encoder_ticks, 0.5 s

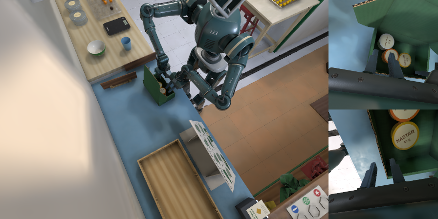R joints 97 19 -122 105 89 -66 -6, 394 -78 86, -1 -9 -100, 100 -1 -1, 31. L joints 65 37 -87 125 31 -83 91, 439 75 140, 59 -12 -80, -1 -99 14, 25. Torso joints 490. Base. Camera 770 525 1129, -20 -31 -93, -83 55 0
3154,2267,666,3239,3065,1301,1980,31,2787,2469,1057,3474,2400,1107,3089,25,490,0,0,2048

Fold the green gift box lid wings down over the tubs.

3237,2408,673,3393,2967,1371,2250,34,2817,2528,1091,3514,2458,1108,3058,34,487,0,0,2048
